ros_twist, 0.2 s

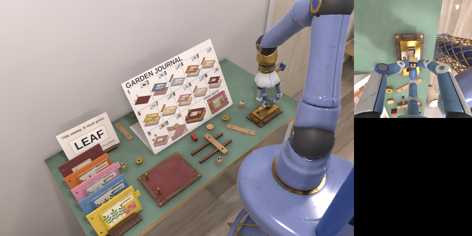R 270 -285 75, -16 3 -99, -65 75 13, 13, tips 0 -18 146, 15 10 146, -7 4 142. Base. Camera 44 602 908, 43 -55 -72, -83 -55 -8

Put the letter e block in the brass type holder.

twist: {linear: {x: -0.004, y: 0.005, z: -0.005}, angular: {x: 0.00, y: 0.00, z: 0.00}}
gripper: {position: 0.000}
thumb: {thumb_x: 0.000, thumb_y: 0.000, thumb_z: 0.000}
index: {index_x: 0.000, index_y: 0.000, index_z: 0.000}
middle: {middle_x: 0.000, middle_y: 0.000, middle_z: 0.000}
cmd_vel: {linear: {x: 0.000, y: 0.000}, angular: {z: 0.00}}
